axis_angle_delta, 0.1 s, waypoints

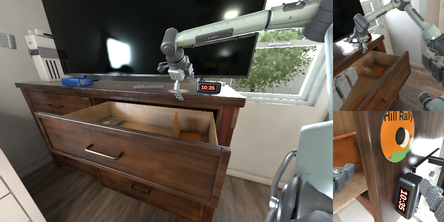R 528 -463 304, 31 -67 -68, 16 -67 73, 116. L 434 46 435, -26 -95 -20, -96 27 -3, 116. Camera 143 -55 389, 75 -56 -35, -60 -80 0

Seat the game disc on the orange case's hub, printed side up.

right position: 1.3 0.3 -0.8; rotation: -0.80 0.02 0.59 2.9
left position: 0.0 0.0 0.0
